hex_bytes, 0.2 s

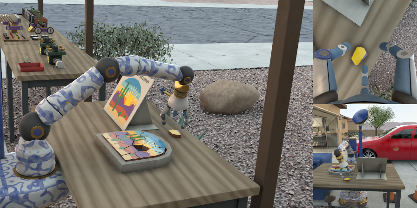R 115 644 1830, -10 92 38, 91 -7 40, 79, tips 0 -47 147, 41 24 147, -41 24 147. Base. Camera 709, 2 30 95, 100 -6 0

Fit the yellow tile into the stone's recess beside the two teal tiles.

7EB7F97EE82C76964B710800800800800800800800800800800800800
